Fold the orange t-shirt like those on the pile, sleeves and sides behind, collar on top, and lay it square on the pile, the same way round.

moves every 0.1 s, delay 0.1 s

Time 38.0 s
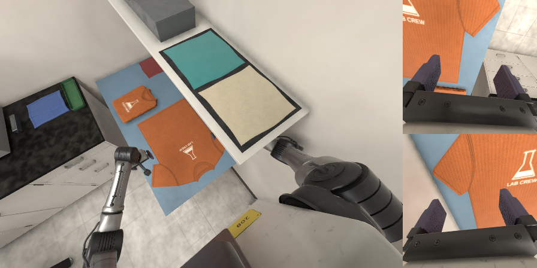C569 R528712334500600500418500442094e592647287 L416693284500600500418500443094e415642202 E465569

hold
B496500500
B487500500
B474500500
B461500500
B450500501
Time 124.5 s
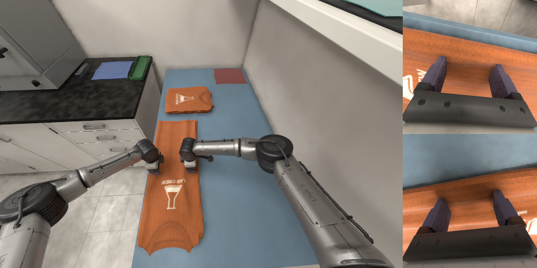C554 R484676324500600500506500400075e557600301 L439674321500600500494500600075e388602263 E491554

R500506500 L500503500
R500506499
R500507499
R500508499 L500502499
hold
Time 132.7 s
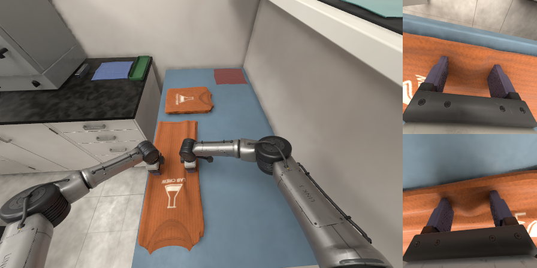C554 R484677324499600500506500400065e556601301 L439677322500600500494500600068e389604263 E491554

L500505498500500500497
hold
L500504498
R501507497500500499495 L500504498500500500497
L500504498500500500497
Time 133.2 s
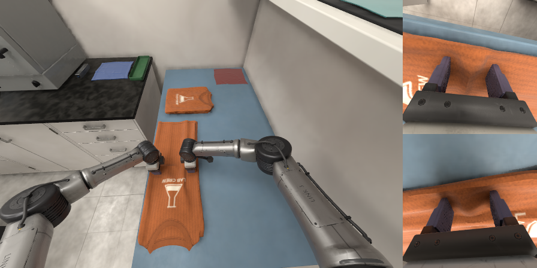C554 R484677324500600500506500400065e556601301 L439677322500600500494500600060e389604263 E491554

R501506498500500500495 L500505498500500500497
hold
L500504498
R502506497500500500497
hold
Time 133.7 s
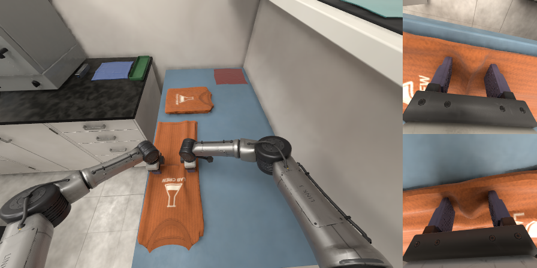C554 R484677324500600500506500400061e556601301 L439677322500600500494500600058e389604263 E491554

hold
R501506498500500499496 L500505498500500500504
hold
R502506498500500500497 L500504498500500500496
hold
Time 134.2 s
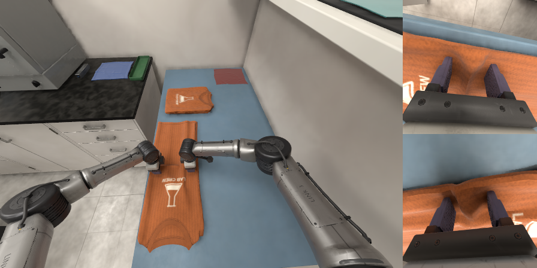C554 R484677324500600500506500400055e556601301 L439677322500600500494500600061e389604263 E491554

hold
hold
L500505497
hold
R502507497500500499494 L500505498500500500494
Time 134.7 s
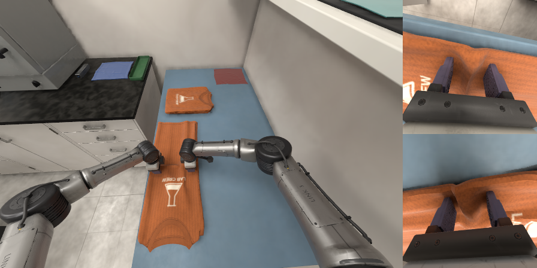C554 R484677324499600500506500400055e557601301 L439677322500600501494499600054e389604263 E491554

hold
R502506498
hold
hold
L500504498
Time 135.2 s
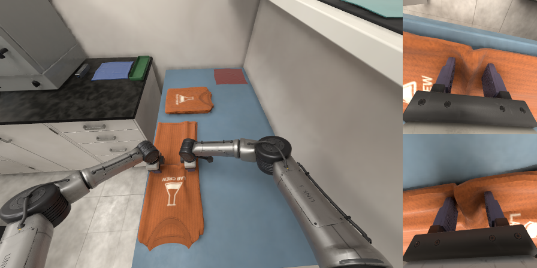C554 R484677324500600500506500400049e556601301 L439677322500600501494499600049e389604263 E491554

R502507497500500500494 L500504498500500500495
hold
R502506498
hold
L500505498499500500497
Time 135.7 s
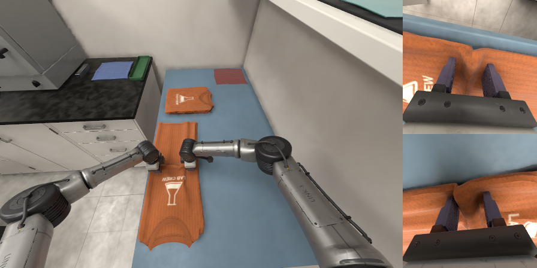C554 R484677324499600500506500400044e557601301 L439677322500600501494499600044e389604263 E491554

hold
R502507498500500499494 L500505498500500500496
L500504497
R502506497
L500505497
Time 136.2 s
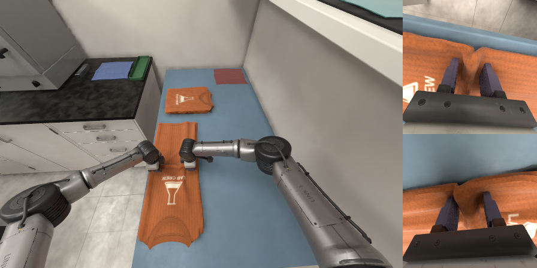C554 R484677324500600500506500400043e556601301 L439677322500600500494500600038e389604263 E491554

hold
hold
R502506498500500500494 L500505498500500500494
hold
hold
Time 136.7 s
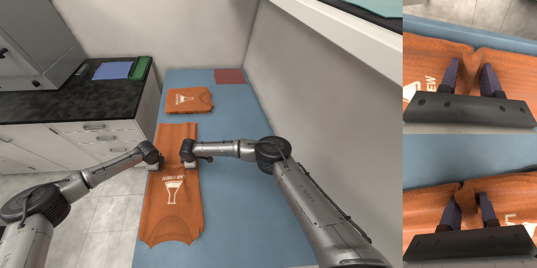C554 R484677324500600501506501400034e556601301 L439677322500600501494499600038e389604263 E491554

hold
hold
hold
R501507498499500500494 L500505497499500500494
hold
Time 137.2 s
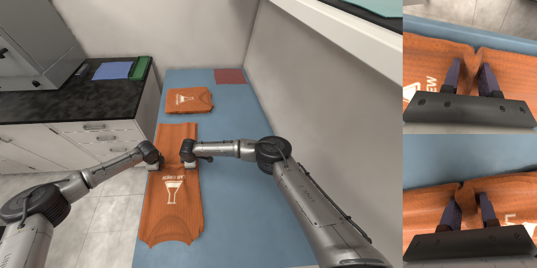C554 R484677324499600500506500400034e556601301 L439677322500600500494500600028e389604263 E491554

R502506497
R502506497500500499500
hold
hold
R502507497500500500493 L501504498500500500494
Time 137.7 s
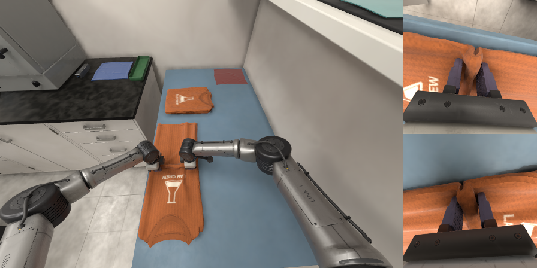C554 R484677324500600500506500400029e556601301 L439677322500600500494500600027e389604263 E491554

hold
R502506497 L500505497
hold
hold
hold
R502507497499500499493 L500505498500500500494
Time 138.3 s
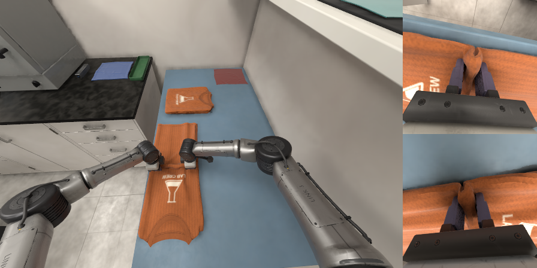C554 R484677324500600501506501400023e556601301 L439677322500600500494500600023e389604263 E491554

hold
R502506497
R502506497500500500500
R502507497500500500493 L500505497499500500492
hold
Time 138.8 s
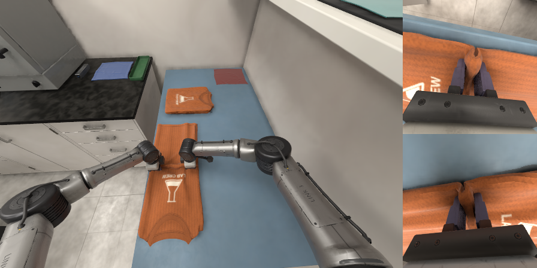C554 R484677324500600501506501400016e556601301 L439677322500600501494500600016e389604263 E491554

hold
R502506496
R502507496499500500493 L500505497500500500494
hold
R502507496
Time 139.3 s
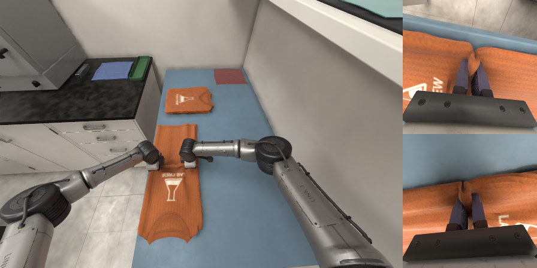C554 R484677325499600501506501400011e557601301 L439677322500600500494500600010e389604263 E491554

hold
R501507496499500499494 L500505497500500500495
hold
R501507496500500499495
R502507496500500499495
hold
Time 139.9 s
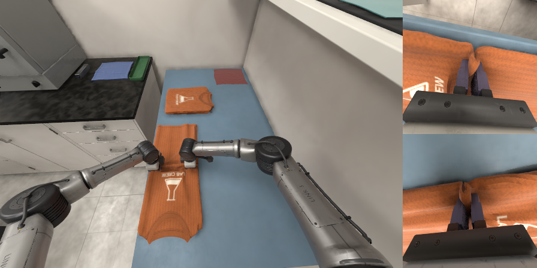C554 R484677325500600501506501400009e556601301 L439677322500600501494499600009e389604263 E491554

R502506496
hold
R501507496
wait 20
R502502495498500500500 L500499497499500501500
R502497495 L500493497
R501490496 L500488498
R500484499 L500483499
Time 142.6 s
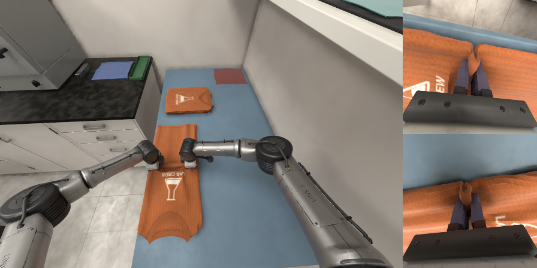C554 R484676323500600499506499400008e557600301 L439675321499600500494500600009e388603263 E491554

R500480501 L500479501
R500478501 L500477501
R500477501 L500477500
R500475500 L500475500
R500473500 L500473501
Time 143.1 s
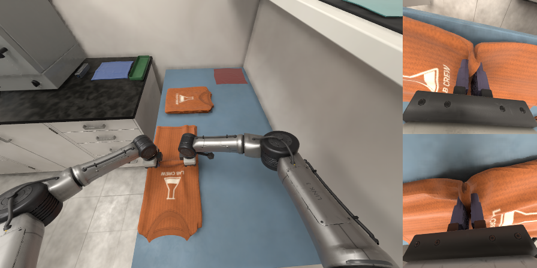C554 R484664324500600499506499400008e560594303 L439664321499600500494500600009e385597263 E491554

R500472500e501481505 L501472501
R500471501 L500471501
R500469501 L500470500e496482502
R500468500 L500468500
R500468500 L500468500
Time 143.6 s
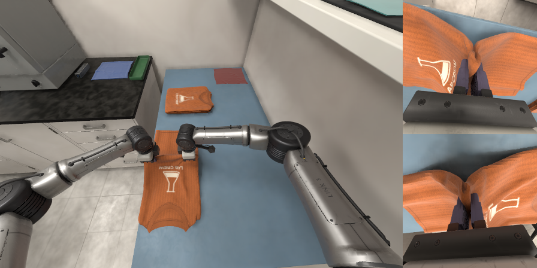C554 R484649324500600499506499400008e562584305 L439648321499600500494500600009e383589264 E491554

R500468500 L500468500499500500500
R500468500 L501468500
R500468501 L501468500
R500467500 L500467500
R500467500 L500467500
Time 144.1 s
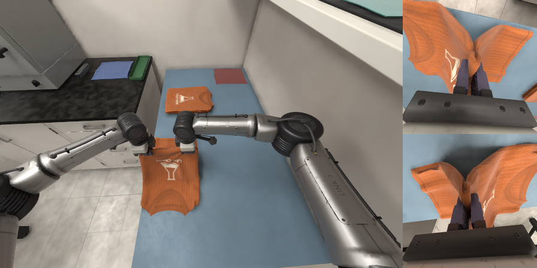C554 R484632324500600499506499400008e564576306 L440631321500600499494501600009e382582264 E491554

R501468500 L501468500
R501469500e501480500 L502468500e500492501
R501469500 L502469500e501483502
R501470500 L502470499e500480501
R501471500 L501471500e500482501
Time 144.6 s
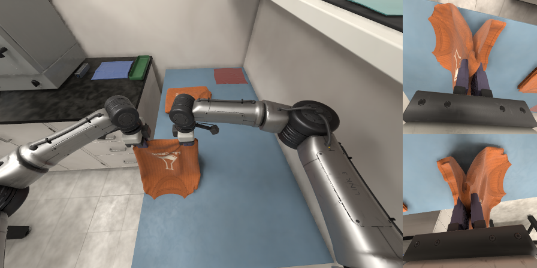C554 R485616324500600499506499400008e564566306 L440615321500600499494501600009e382574265 E491554

R501473499e502494499 L501474499e501487501
R502474499e499488499 L502474499
R501475500 L502475500
R501477501 L501477501
R501480500 L501479500
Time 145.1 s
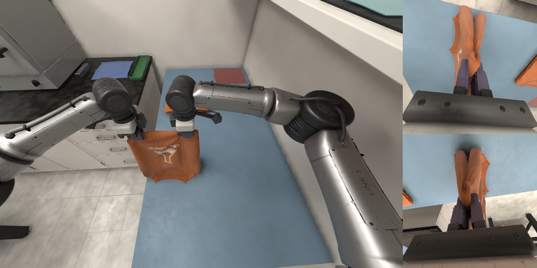C554 R486601323500600499506499400008e565559305 L441601321499600499494501600009e383567266 E491554

R501482499 L501482499
R501484499500501499500 L501485499
R501486500 L501487500
L501492500
R500498500
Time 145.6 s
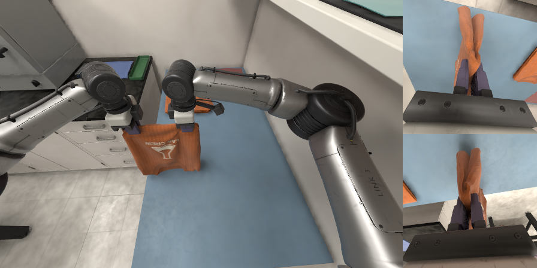C554 R486592323501600499505499400008e565555304 L441592321499600499494501600009e384563266 E491554

hold
hold
hold
hold
L500500501
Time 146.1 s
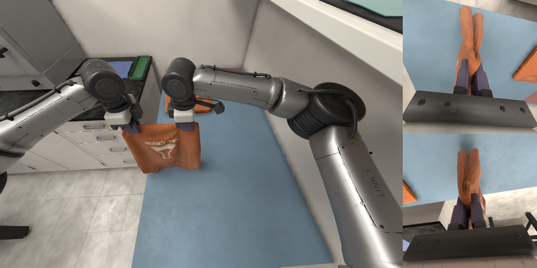C554 R486592323501600499505499400008e565555304 L442592321499600499494501600009e384563266 E491554

hold
hold
hold
hold
hold
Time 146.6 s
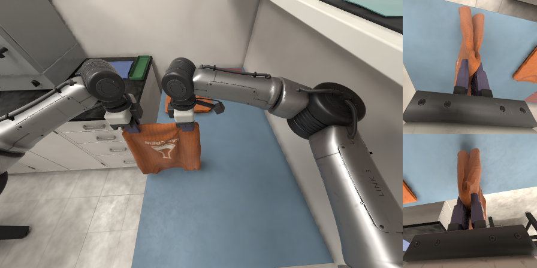C554 R486593323501600499505499400008e565555304 L442592321499600499494501600009e384563266 E491554

hold
hold
hold
hold
hold
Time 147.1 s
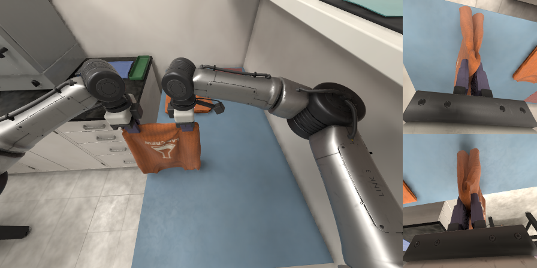C554 R486593323501600499505499400008e565555304 L442592321499600499494501600009e384563266 E491554

hold
hold
R503498502500498501500 L502499498501498500500
R505496504500495501500 L505499497501496499500
R507496505500494501500 L507498496500495499500
R507497505500494500500 L508498495499494500500
